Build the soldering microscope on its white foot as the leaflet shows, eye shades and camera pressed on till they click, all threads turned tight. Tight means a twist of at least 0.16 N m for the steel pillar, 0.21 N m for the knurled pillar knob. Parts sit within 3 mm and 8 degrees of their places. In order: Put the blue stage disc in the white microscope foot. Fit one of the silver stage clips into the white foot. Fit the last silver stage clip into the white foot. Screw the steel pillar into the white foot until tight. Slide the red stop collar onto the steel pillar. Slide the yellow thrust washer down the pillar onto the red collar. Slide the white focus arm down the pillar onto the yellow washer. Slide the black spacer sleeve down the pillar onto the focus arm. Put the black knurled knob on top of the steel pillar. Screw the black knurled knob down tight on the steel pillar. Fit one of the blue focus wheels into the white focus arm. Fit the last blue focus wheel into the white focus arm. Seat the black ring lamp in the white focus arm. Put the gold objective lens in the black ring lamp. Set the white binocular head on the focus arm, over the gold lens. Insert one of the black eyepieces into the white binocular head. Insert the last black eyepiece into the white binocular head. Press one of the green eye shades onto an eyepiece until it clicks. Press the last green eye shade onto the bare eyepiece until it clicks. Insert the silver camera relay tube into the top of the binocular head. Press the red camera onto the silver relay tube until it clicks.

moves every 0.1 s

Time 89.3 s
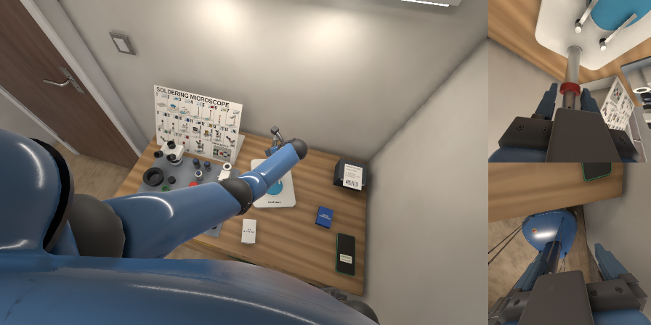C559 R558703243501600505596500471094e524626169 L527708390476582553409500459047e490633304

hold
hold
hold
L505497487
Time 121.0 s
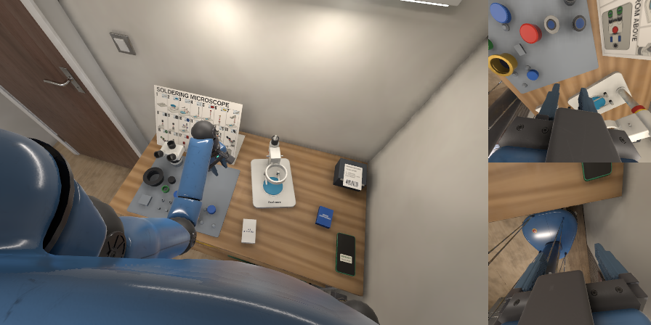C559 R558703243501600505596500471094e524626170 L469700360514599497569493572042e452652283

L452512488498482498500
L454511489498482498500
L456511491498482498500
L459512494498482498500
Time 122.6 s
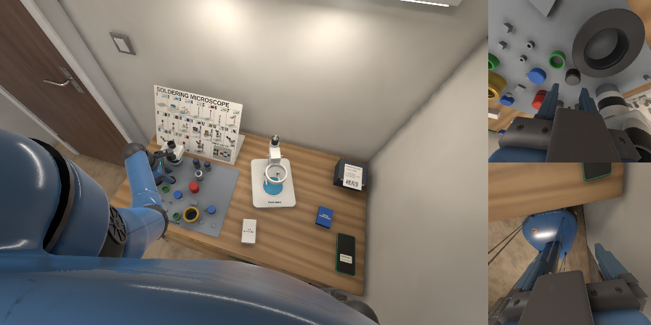C559 R558703243501600505596500471094e524626170 L413725365528596509470500595042e433648291

L498503501500498500500
hold
hold
hold
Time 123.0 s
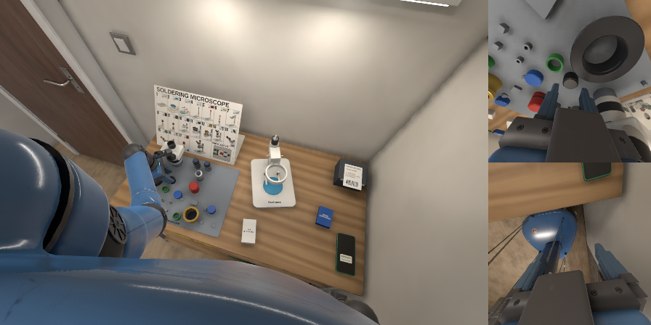C559 R558703243501600505596500471094e524626170 L413726365528596509468500595042e433648292

L500506500
L500512501
L500513501501500500500
L500511501
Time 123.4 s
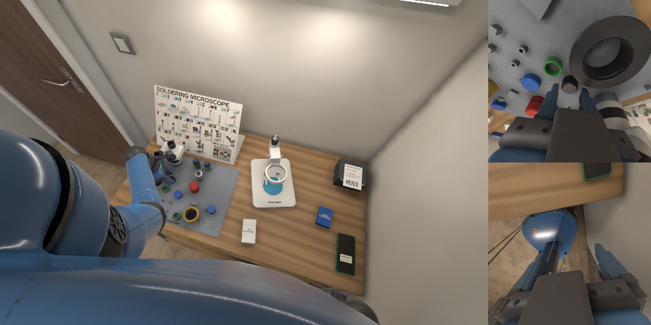C559 R558703243501600505596500471094e524626170 L413730365528596510468500595042e432647293

L500510500
L500509499
L501506499
hold
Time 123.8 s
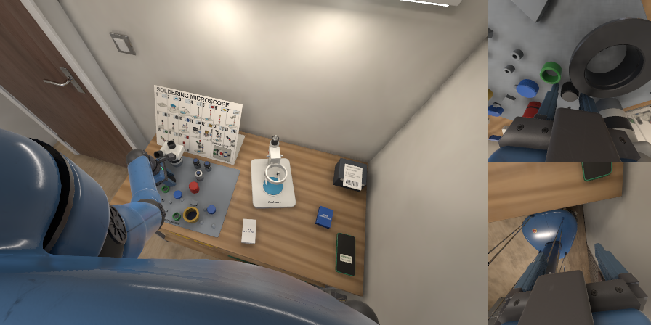C559 R558703243501600505596500471094e524626170 L413734365528596510468500595042e431646295

hold
L499499500500500500480
hold
hold
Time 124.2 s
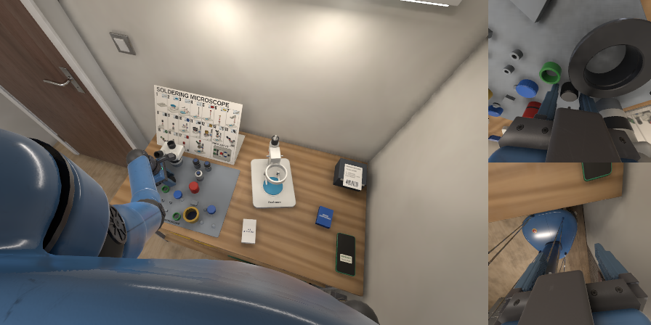C559 R558703243501600505596500471094e524626170 L413734365528596510468500595042e431646295

hold
hold
hold
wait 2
L503485499500499500500
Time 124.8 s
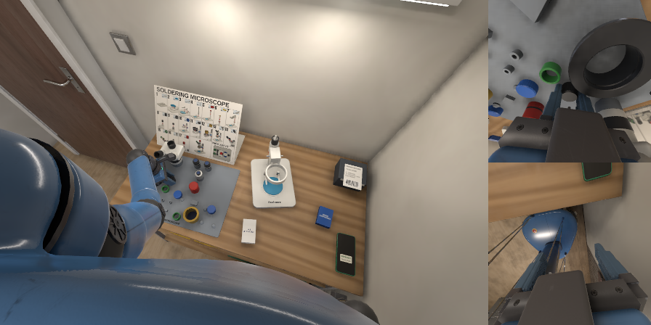C559 R558703243501600505596500471094e524626170 L413734365528596510468500595030e431646295

L506469498500497500500
L513460496500495500500
L522458497500494499500
L532463501500494499500
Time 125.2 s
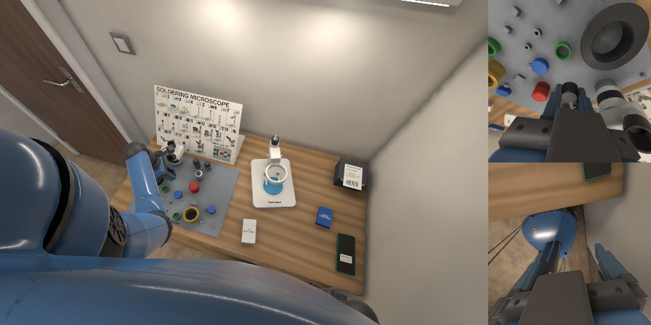C559 R558703243502600505596500471094e524626170 L419717364527596512461499592030e437650286

L539470505500496499500
L544477508499497499500
L547481510
L547482510500499500500
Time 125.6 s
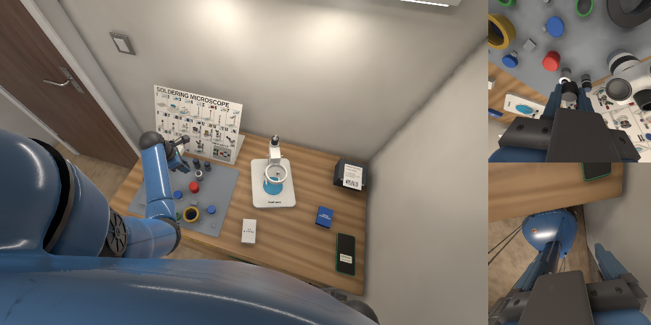C559 R558703243502600505596500471094e524626169 L437706368526596513457500590030e443652283

L547482510500498500500
L547482510500498499500
L546482510
L546482510501499499500
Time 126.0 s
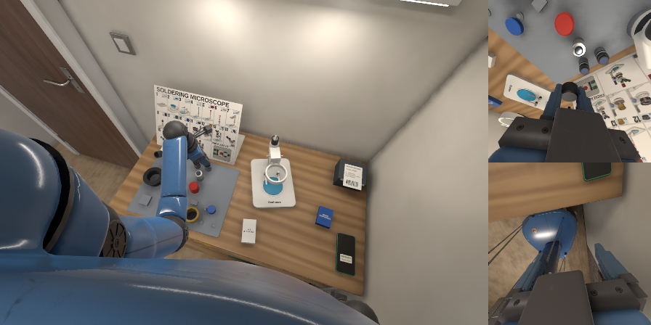C559 R558703243501600505596500471094e524626170 L458698373526596514455499589030e448651285

L546482510501498499500
L546481510500498499500
L546481510
L546482510500499500500
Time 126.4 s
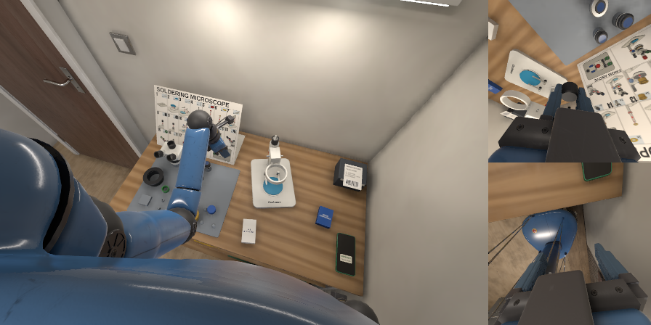C559 R558703243502600505596500471094e524626169 L479690377526595515452499588030e453649291

L546482510500498500500
L547482510
L547482510500499499500
L546481510501498499500
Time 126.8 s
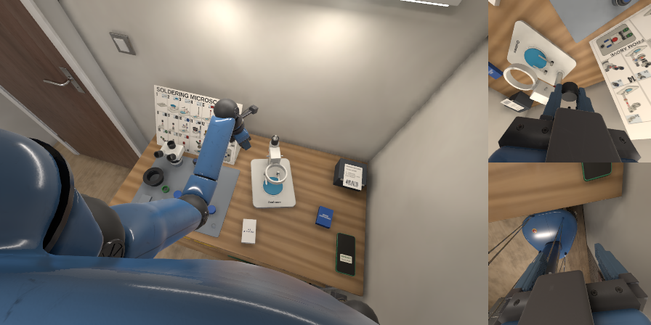C559 R558703243501600505596500471094e524626170 L500682382526595515450500587031e461645299

L546481510
L546482510500499500500
L544483510500498500500
L538491508
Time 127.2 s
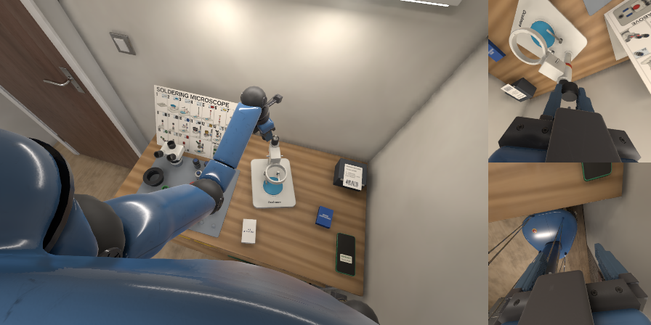C559 R558703243502600505596500471094e524626170 L520674387525595516448499585031e472638307

L529500506
L516502504
L504500501
hold
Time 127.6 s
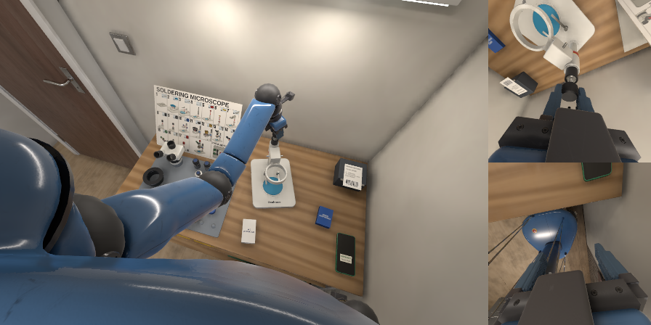C559 R558703243501600505596500471094e524626169 L528675388525595517448499585031e476635310

L499499499500499500500
hold
L500500500500500500500
hold
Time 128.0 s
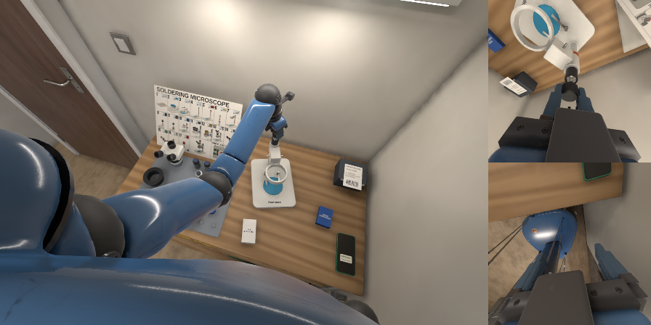C559 R558703243501600505596500471094e524626170 L528674388525595517447499585031e476635310

L500502501
L499504501
L499505501
L500505500
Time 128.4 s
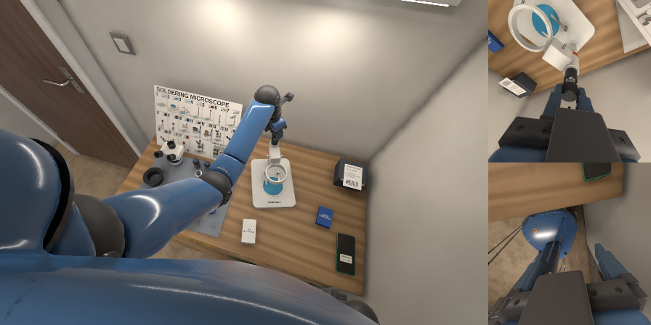C559 R558703243501600505596500471094e524626170 L528676389525595517447499585031e476635310

L500504500
L500504500
L500505500
L500505500
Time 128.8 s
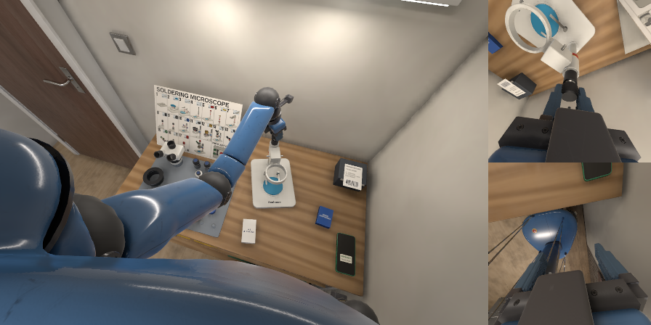C559 R558703243501600505596500471094e524626170 L528678389525595517447499585031e476636310

hold
hold
hold
L500500500
hold
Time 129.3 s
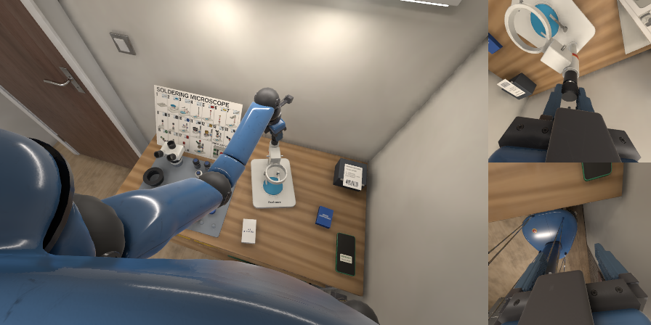C559 R558703243501600505596500471094e524626170 L528679389525595517447499585031e476636310

hold
hold
L500500500500500500510
hold
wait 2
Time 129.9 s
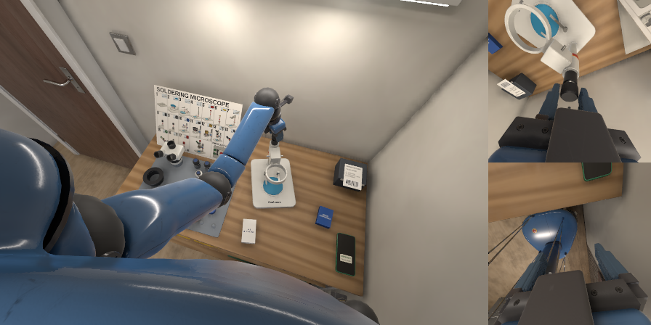C559 R558703243501600505596500471094e524626170 L528679389525595517447499585041e476636310

hold
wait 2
L500501500497500503500
L499502499494500508500
L499502499492501512500
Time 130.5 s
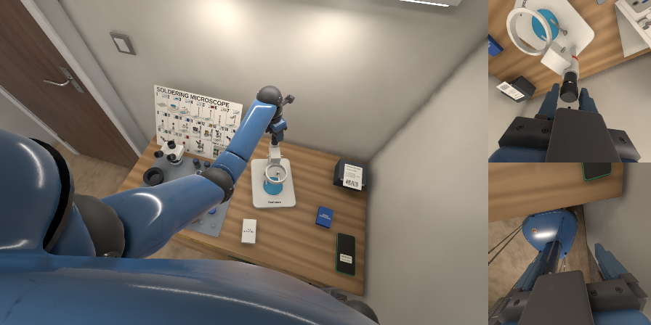C559 R558703243502600505596500471094e524626170 L528679389520597512447500585041e478633313

L500502500491500514500
L500500500492500513500
L499499499495500510500
L499499499497500505500
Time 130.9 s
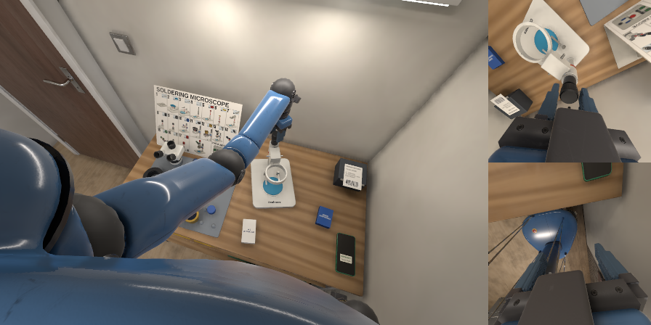C559 R558703243501600505596500471094e524626169 L528680388501600501447500585041e485623320

hold
L499499499500500500500
L500499500500500500482
hold
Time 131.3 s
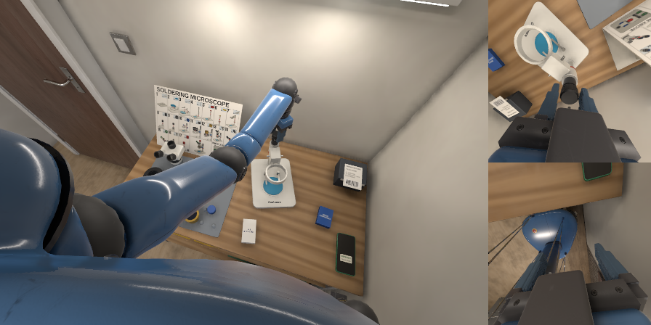C559 R558703243501600505596500471094e524626170 L528680389500600500447500585041e486622321

hold
hold
hold
hold
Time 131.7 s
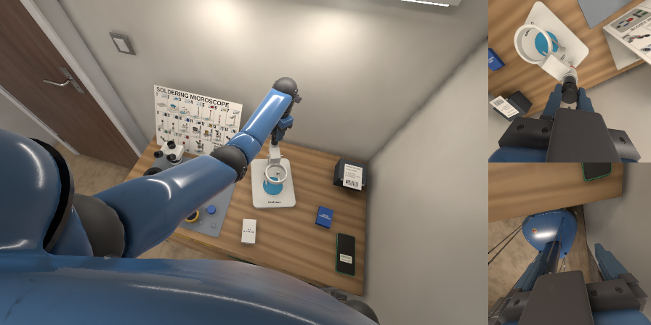C559 R558703243501600505596500471094e524626170 L528680389500600499447500585031e486622321

hold
L500501499
L500502499
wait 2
L499502500500522500500
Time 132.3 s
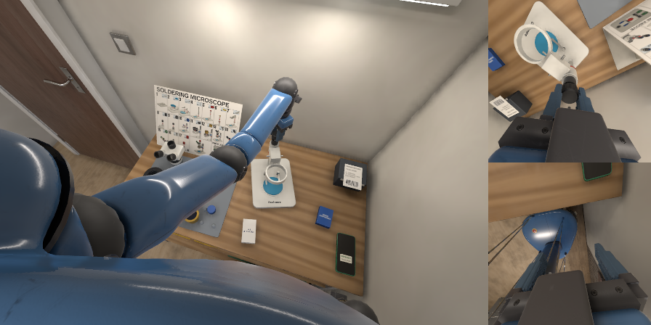C559 R558703243501600505596500471094e524626170 L528680389500600500451500587031e486621321

L499502500500545500500
L500502500500552500500
L500502500500552500500
L499502500500552499500
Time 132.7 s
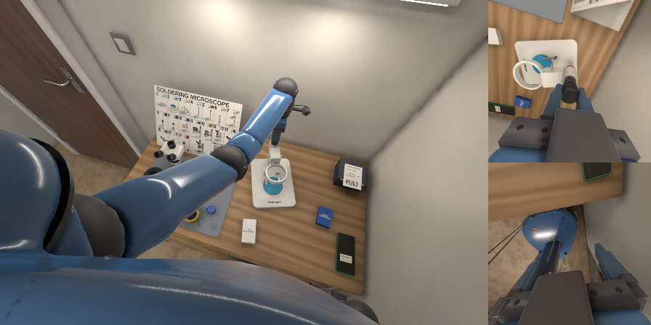C559 R558703243501600505596500471094e524626170 L528680389500600500528501596031e486621321

L499502500500553499500
L500502500500553500500
L500502500500552500500
L500502501500552499500
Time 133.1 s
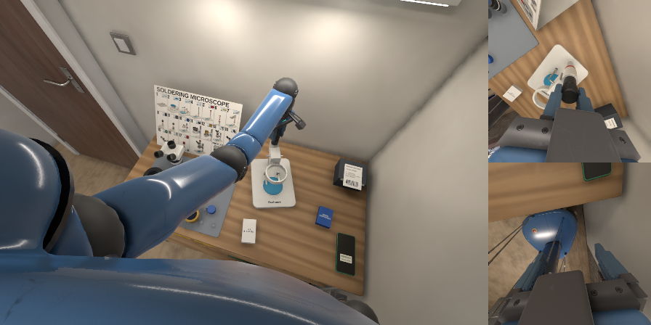C559 R558703243501600505596500471094e524626170 L528680389500600500588501547031e486622321

L500502501500553499500
L500502501500553499500
L500502501500552499500
L500502501500552499500
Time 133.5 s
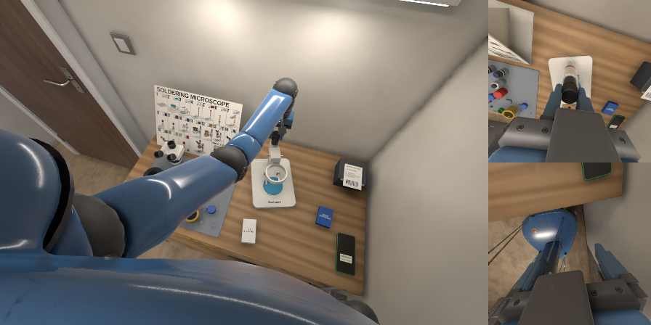C559 R558703243501600505596500471094e524626170 L528680389499600500595500469031e486622321

L501502501500553499500
L501502501500553499500
L501502501500553499500
L501502501499552499500
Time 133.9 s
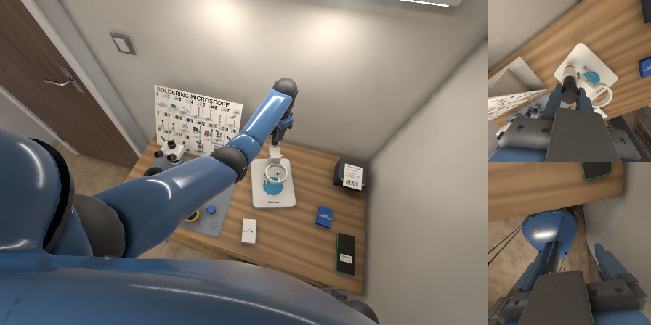C559 R558703243502600505596500471094e524626170 L528680389500600500543500410031e486622321

L501502500499552499500
L501502500500552499500
L501502500499553500500
L501502500499553500500
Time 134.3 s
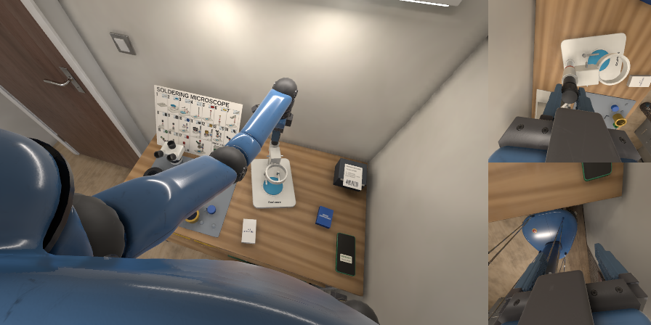C559 R558703243502600505596500471094e524626170 L528680389500600500465500406031e486622321

L501502499500552500500
L501502499500552500500
L501502499499553500500
L501502499499553500500
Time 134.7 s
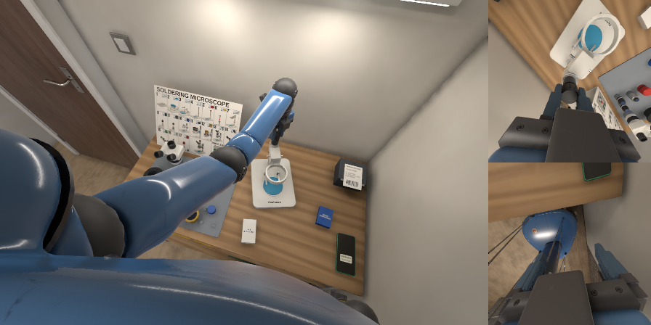C559 R558703243501600505596500471094e524626170 L528680389500600500408500460031e486622321

L501502499500552500500
L501502499500552500500
L500502499500549500500
L500502499500531500500
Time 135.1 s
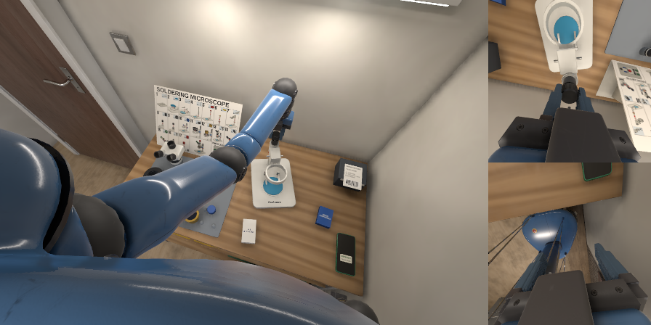C559 R558703243501600505596500471094e524626170 L528680389500600500405500531031e486622321

hold
hold
hold
L500502499500501500510
hold
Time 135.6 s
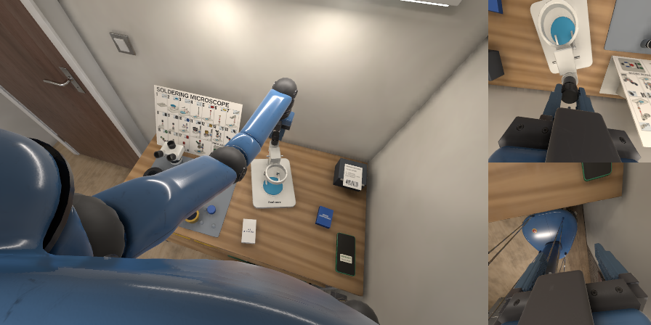C559 R558703243501600505596500471094e524626170 L528680389500600500407500535031e486622321

hold
hold
hold
hold
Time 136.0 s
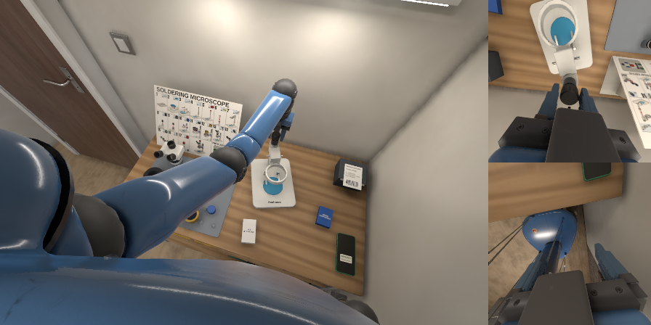C559 R558703243501600505596500471094e524626170 L528680388500600500407500536041e486622320

L500499500500488500500
L500499500500467500500
L500500500500454500500
L500500500500450500500
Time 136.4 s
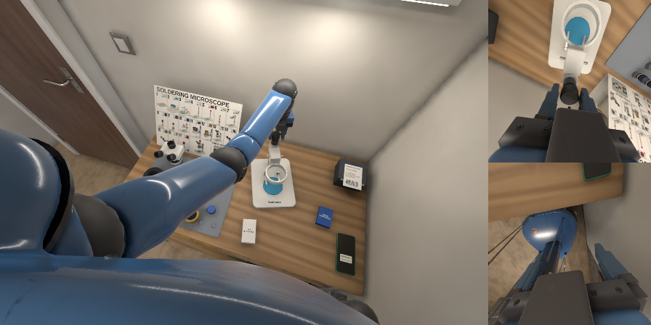C559 R558703243501600505596500471094e524626170 L528680389500600500401500484041e486622320

L500500500499449500500
L500500500499449500500
L500499500500449500500
L500499500500450501500
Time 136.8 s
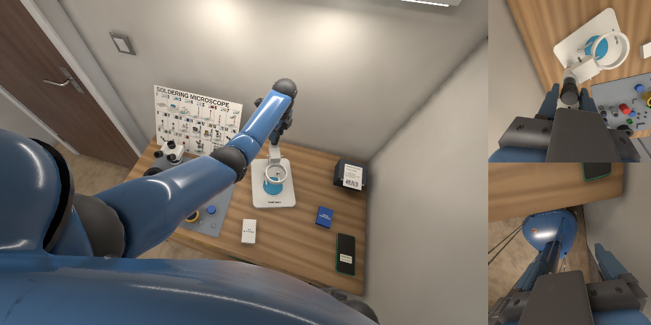C559 R558703243501600505596500471094e524626169 L528680388500600500442500418041e486622320

L500500500500450501500
L500500500500449500500
L500500499500449500500
L500500500500449500500
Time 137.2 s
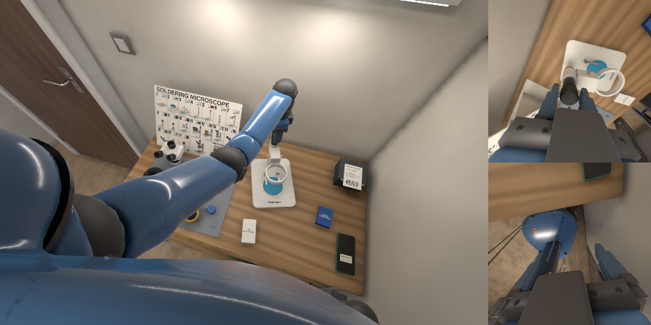C559 R558703243501600505596500471094e524626170 L528680388500600500517500401041e486622321

L500500500500450500500
L499499500500450500500
L500499500500449500500
L500500500500449500500
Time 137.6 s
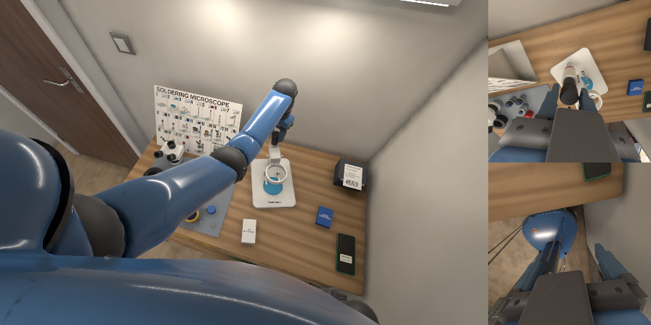C559 R558703243501600505596500471094e524626170 L528680389500600500582500443041e486622321

L500500500500449500500
L500500500500450500500
L500500500500450500500
L500500500500449500500
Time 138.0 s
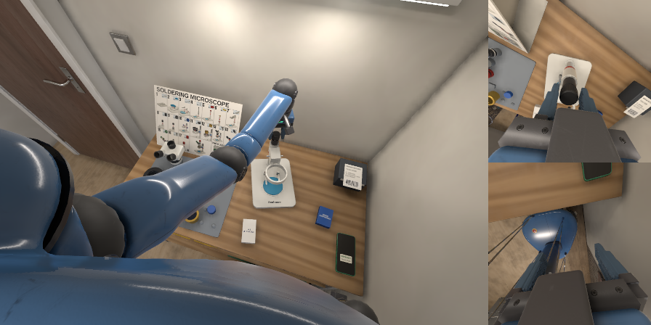C559 R558703243501600505596500471094e524626170 L528681389500600500599500517041e486622321

L500499500500449500500
L500499499500450500500
L500500499500450500500
L500500500500449500500
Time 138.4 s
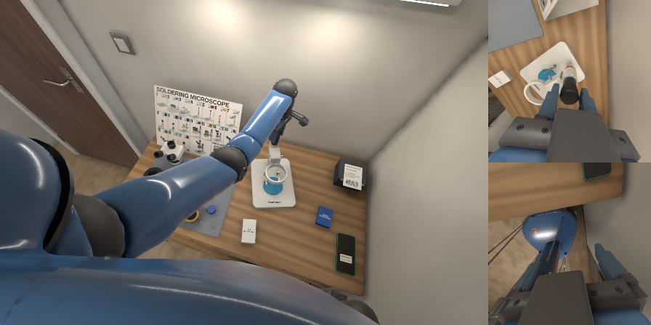C559 R558703243501600505596500471094e524626170 L528681388500600500558500582041e486622320

L500500500500449500500
L500500500500449500500
L500500500500450500500
L500499500500450500500
